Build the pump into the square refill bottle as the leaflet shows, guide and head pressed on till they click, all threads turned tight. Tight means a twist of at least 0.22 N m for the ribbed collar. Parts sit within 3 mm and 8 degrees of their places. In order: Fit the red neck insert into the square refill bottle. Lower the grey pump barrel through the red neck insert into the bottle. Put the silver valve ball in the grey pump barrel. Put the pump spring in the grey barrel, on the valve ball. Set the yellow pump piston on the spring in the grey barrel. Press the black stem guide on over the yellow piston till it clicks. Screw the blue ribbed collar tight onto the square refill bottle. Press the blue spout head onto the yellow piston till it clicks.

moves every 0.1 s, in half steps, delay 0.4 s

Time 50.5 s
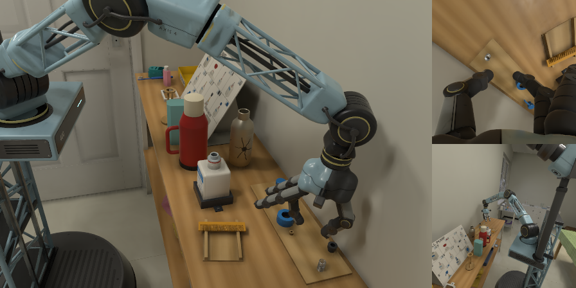C532 R563646401494600504413493550040t500466676i530624658m500529678r470621660e462528418

R508528490i500502498
R504516495m500502500
R503508499498500499500
hold
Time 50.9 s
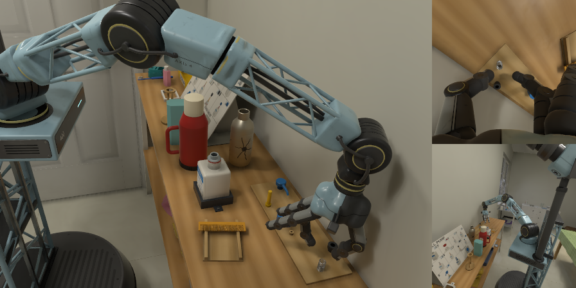C532 R570657395493600504414492551038t500467676i530623658m500528678r470620661e469541416

hold
hold
hold
hold
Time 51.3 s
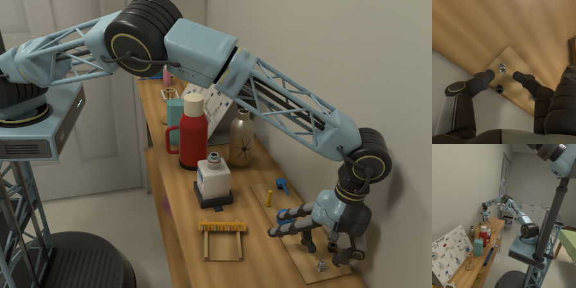C532 R571660394494600504414493551038t500468676i530623659m500529678r470625657e470545415

hold
R500510500500504500500t500503500i500502498m500497500
R500520500500510500500t500505500m500496500
R500528500500510500500m500496500
R501528498500508500500t500505500m500496500
R500524500t500505500m500496500
R500518500t500505500m500496500
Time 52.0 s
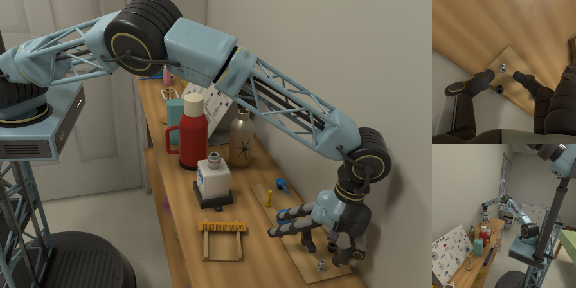C532 R570660394494600503415493552037t500469676i530623659m500529678r470625657e470545415

R500508500t500505500m500496500
Rt500505500m500496500
Rt500505500m500496500
Rt500505500m500496500
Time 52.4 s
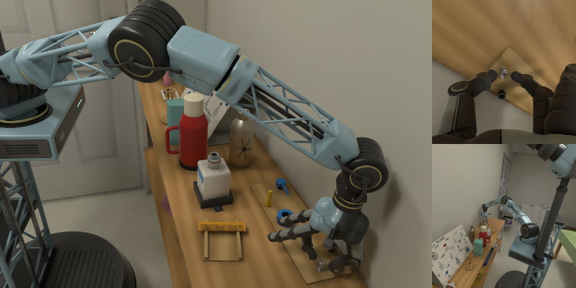C532 R571666394494600504418493557027t500474676i530622659m500524678r470625657e472548415

Rt500505500m500496500
Rt500501500m500499500r500499500
Rt500502499i500500499m500496498r500496503
Rt500501499i500498502r500493506
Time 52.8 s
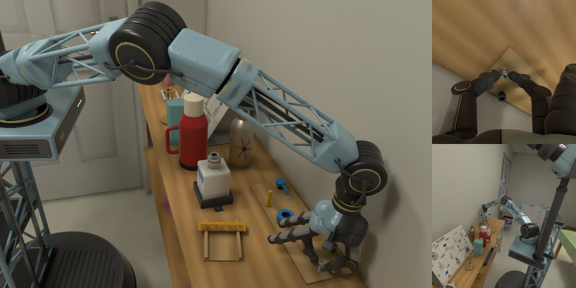C532 R571667394494600504418493557018t500479676i530622659m500520678r470625657e472549415

Rt500503499i500497502m500494498
Rt500504499i500499501r500494505
Ri500499500r500493505
Ri500501499r500494504
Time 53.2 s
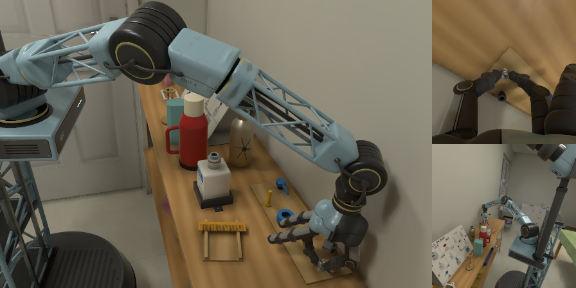C532 R571667394494600504418493557015t500481676i530621660m500519678r470623658e472549415

Rr500495504
R500494500i500496503r500497502
R500484500
R496464505
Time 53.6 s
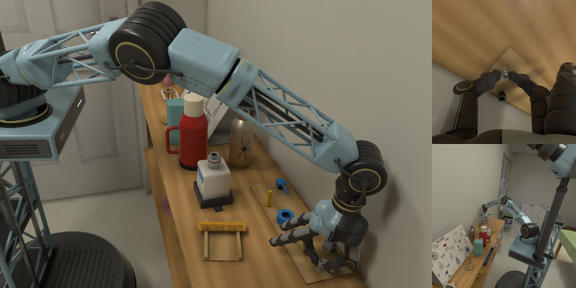C532 R571667394494600504418493557013t500482676i530616664m500518678r470616664e472549415

R486442514
R472422528500498500500
R454412545500496500500
R440414559500494500500e449392528
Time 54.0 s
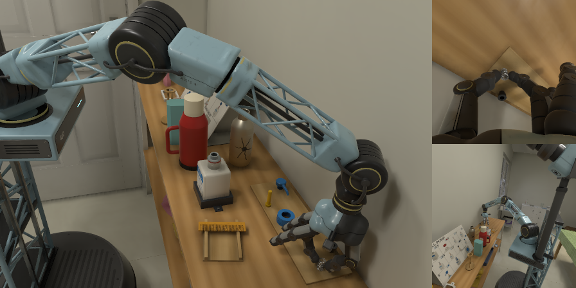C532 R571666394494600504418493557013t500482676i530614666m500518678r470611667e472548415

R432420569502494501500
R430428574501494503500
R427434575501494503500
R424440578501494503500
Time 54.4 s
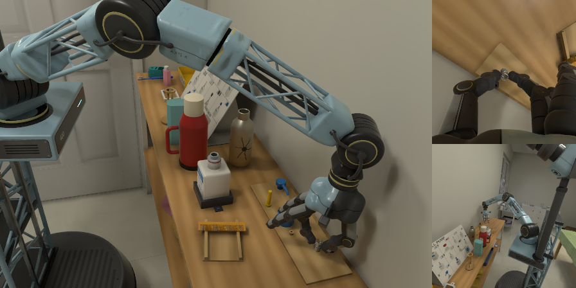C532 R566652399495600503417494556013t500482676i530612667m500518678r470611667e466534417

R421444582501494503500
R421448582501494503500
R420452583501494503500
R418456583501494503500
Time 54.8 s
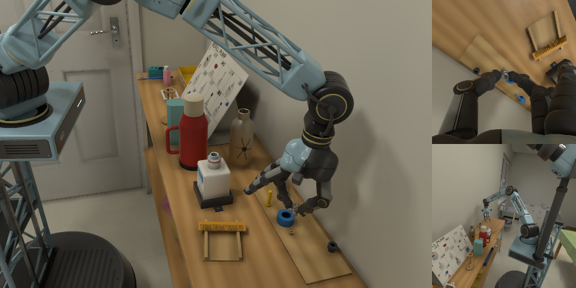C532 R552637413495600503415494552013t500482676i530612667m500518678r470611667e453514424

R417462585501492503500
R417470586502492501500
R416484588502492501500
R417500586501494503500
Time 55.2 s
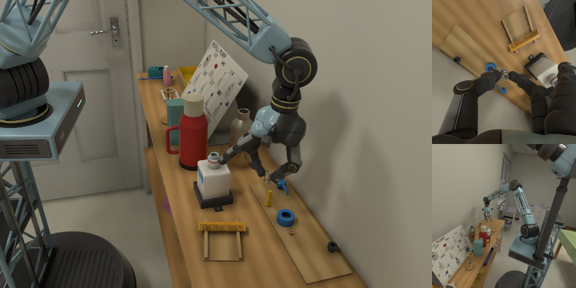C532 R536627429495600503413494549013t500482676i530612667m500518678r470611667e440498432

R424514578501494503500
R438526563501494503500
R457530542
R476528523
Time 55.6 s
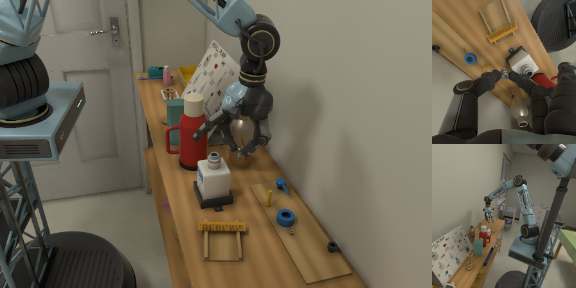C532 R519621445495600502410494544013t500482676i530612667m500518678r470611667e427486441

R491522512
R497512503
R500506500
hold
